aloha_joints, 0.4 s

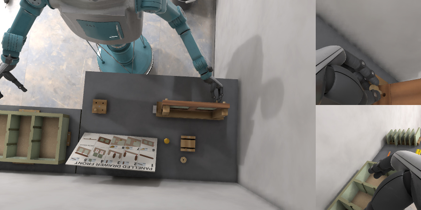R joints 38 39 -3 141 16 -115 113, 486 -340 1165, 78 29 -55, 26 -96 -13, 96, tips 15 -12 123, 21 106 124, 4 106 125. L joints -11 22 31 87 6 -12 137, 427 617 867, 100 2 0, 2 -87 49, 5, tips 15 -36 124, 24 -57 125, 6 -56 125. Torso joints 330. Base. Camera 637 298 2244, -12 0 -99, -5 100 0
[-0.191, 0.391, 0.538, 1.525, 0.112, -0.213, 2.385, 0.05, 0.015, -0.036, 0.124, 0.024, -0.057, 0.125, 0.006, -0.056, 0.125, 0.660, 0.685, -0.053, 2.459, 0.280, -2.004, 1.977, 1.00, 0.015, -0.012, 0.123, 0.021, 0.106, 0.124, 0.004, 0.106, 0.125, 0.330, 0.000, 0.000, 0.000]

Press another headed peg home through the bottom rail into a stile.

[-0.173, 0.377, 0.542, 1.522, 0.105, -0.219, 2.382, 0.00, 0.016, -0.045, 0.122, 0.022, -0.052, 0.124, 0.006, -0.053, 0.124, 0.660, 0.685, -0.053, 2.459, 0.280, -2.003, 1.977, 1.00, 0.015, -0.012, 0.123, 0.021, 0.106, 0.124, 0.004, 0.106, 0.125, 0.330, 0.000, 0.000, 0.000]
